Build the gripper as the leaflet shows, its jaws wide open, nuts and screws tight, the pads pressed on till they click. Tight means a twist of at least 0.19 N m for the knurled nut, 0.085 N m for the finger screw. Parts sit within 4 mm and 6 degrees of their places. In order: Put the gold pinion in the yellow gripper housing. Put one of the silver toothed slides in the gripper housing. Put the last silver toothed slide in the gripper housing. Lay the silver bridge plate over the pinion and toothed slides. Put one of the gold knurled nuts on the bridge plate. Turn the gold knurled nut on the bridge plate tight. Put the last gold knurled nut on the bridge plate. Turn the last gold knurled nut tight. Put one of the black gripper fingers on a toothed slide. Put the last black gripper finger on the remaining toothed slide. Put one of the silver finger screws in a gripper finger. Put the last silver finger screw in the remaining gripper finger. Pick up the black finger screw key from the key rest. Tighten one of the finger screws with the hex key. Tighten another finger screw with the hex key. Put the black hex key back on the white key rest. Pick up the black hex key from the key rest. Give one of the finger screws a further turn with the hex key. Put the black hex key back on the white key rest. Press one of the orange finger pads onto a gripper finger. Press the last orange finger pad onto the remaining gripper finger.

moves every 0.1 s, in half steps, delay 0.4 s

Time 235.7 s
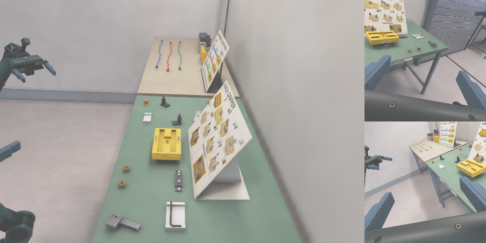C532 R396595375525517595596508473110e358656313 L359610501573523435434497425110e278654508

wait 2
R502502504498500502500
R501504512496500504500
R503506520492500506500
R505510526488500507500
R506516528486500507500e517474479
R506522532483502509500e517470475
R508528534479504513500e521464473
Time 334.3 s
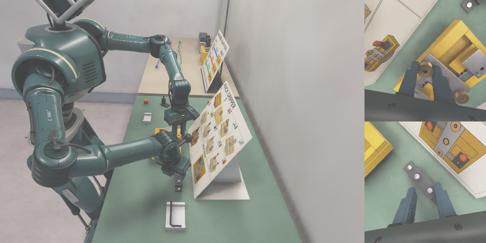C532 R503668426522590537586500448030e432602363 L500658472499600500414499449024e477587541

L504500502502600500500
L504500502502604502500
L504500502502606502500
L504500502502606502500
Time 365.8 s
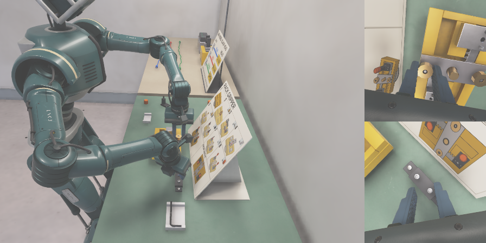C532 R503668426522590537586500448030e432602363 L500659472500600500401500511023e477588541

L502500502502572502500
L502500502504562502500
L502500502504558500500
L502500502502558500500
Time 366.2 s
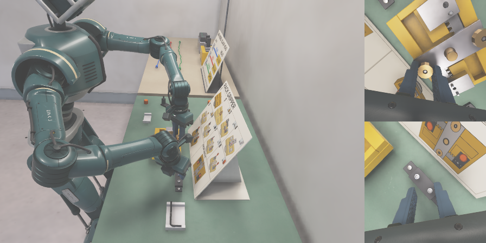C532 R503668426522590537586500448030e432602363 L500659472500600499436501577023e477588542

L502500502502558500500
L502500502502558500500
L502500502502560500500
L502500502502548500500
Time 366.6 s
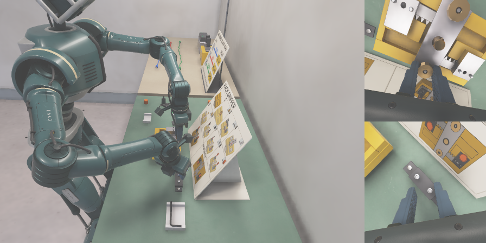C532 R503668426522590537586500448030e432602363 L500659472500600499487501599023e477588542

hold
L500500502502508500500
hold
L500500502
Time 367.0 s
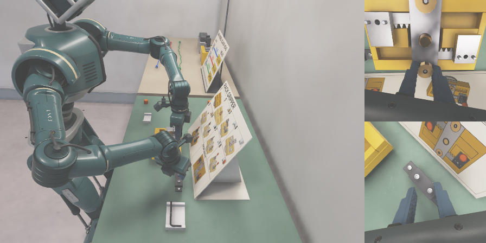C532 R503668426522590537586500448030e432602363 L501659472500600499525501597024e477588542

L500500502502502500515
L500500502502502500512
hold
hold
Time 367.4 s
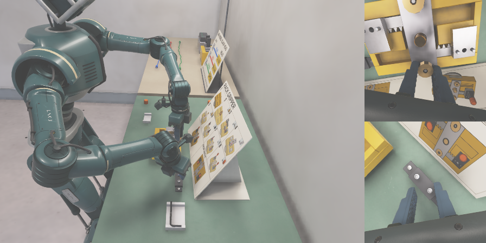C532 R503668426522590537586500448030e432602363 L501659472500600499534501594024e477588542

L500500500500478500500
L500500500500440500500
L500500500500414500500
L500500498498406498500
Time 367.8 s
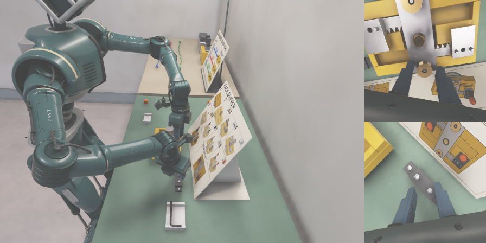C532 R503668426522590537586500448030e432602363 L501659473500600500535500594036e477588542

L500500500498406498500
L500500500498408498500e500494502
L500500500498406498500
L498500500500406498500
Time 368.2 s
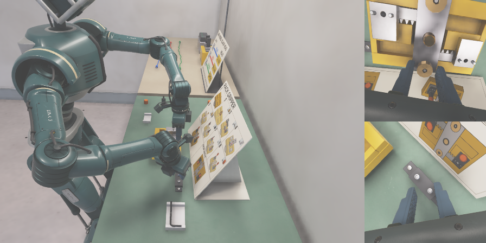C532 R503668426522590537586500448030e432602363 L501659473500600500487500599036e477588541

L500500500500406498500
L500500500498406498500
L500500500498406498500
L500500500498406498500
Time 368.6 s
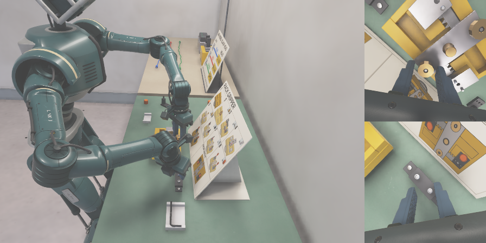C532 R503668426522590537586500448030e432602363 L501659472500600500431500573036e477588541

L500500500498406498500
L500500500498408498500e500490500
L500492504498428500500
L498476508500464500500
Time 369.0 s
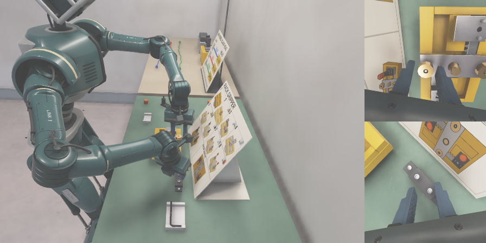C532 R503668426522590537586500448030e432602363 L501659472500600500400500510036e477588541

L492468528498490498500
L484470560494496494500
L479476584492494492500
L477482592492494492500
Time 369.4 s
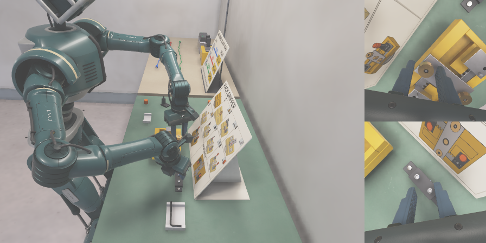C532 R503668426522590537586500448030e432602363 L501658473500600500415500447036e477586542

L475486594492494494500
L475490596492494494500
L477494596492494492500
L475496596492494492500
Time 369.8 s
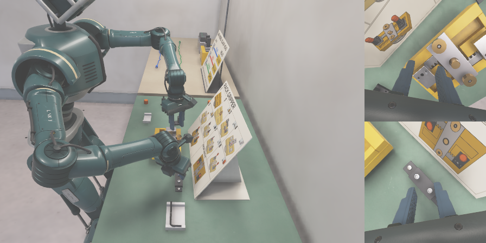C532 R503668426522590537586500449030e432602363 L498652484505600496419502441036e476581557

L475496594492494494500
L477498594492494494500
L477500594492494494500
L475502596492494494500
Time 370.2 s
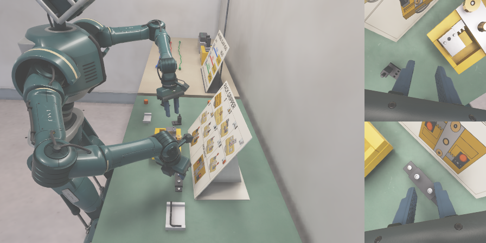C532 R503668426522590537586500449030e432602363 L493649506512599490422503437036e468579582

L475504596492494494500
L475506594492494494500
L477506594492494494500
L477508594490494494500
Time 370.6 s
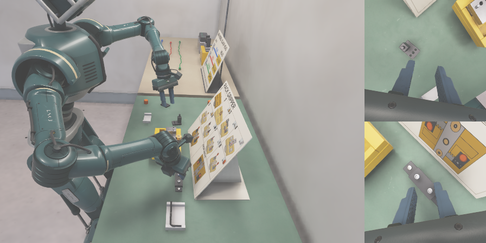C532 R503668426522590537586500448030e432602363 L487649529519597484426503433036e446581608

L477512594490494494500
L477516594490494492500
L479520594490494492500
L481524590492494494500
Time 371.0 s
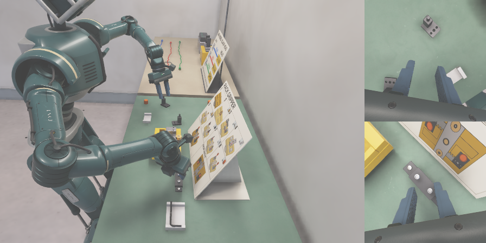C532 R503668426522590537586500449030e432602363 L482650548524595479429503430036e426583619

L485526576494496496500e434506495
L490526556494496496500e458508494
L496518532e478504498
L498508512e494504498
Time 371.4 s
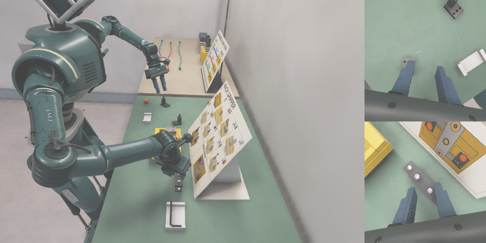C532 R503668426522590537586500448030e432602363 L477653569531591473432501426036e400586624

Le498502500
hold
hold
L504512494
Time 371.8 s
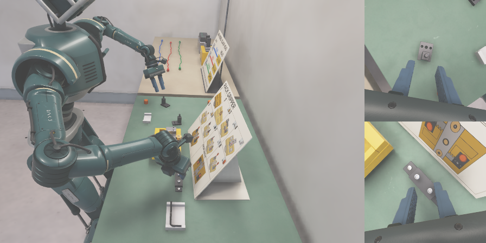C532 R503668426522590537586500448030e432602363 L475658582535589470435500424036e389587623

L508524488500498500500
L510534486
L512538486500498500500
L516538486
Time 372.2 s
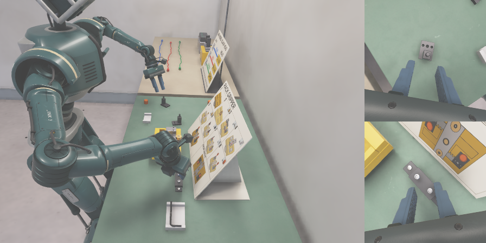C532 R503668426522590537586500448030e432602363 L475658582535589470435500424036e390587623

L514538486500498500500
L512534488
L510528492
L506516496
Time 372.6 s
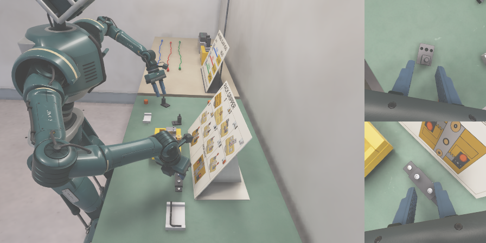C532 R503668426522590537586500448030e432602363 L477665579535589471436500423036e396586624

hold
hold
L500498500500500500464
hold
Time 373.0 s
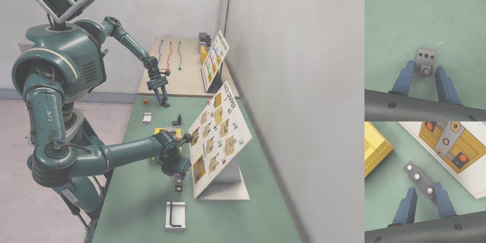C532 R503668426522590537586500448030e432602363 L480673576535589471436500423036e404587624

hold
hold
hold
hold
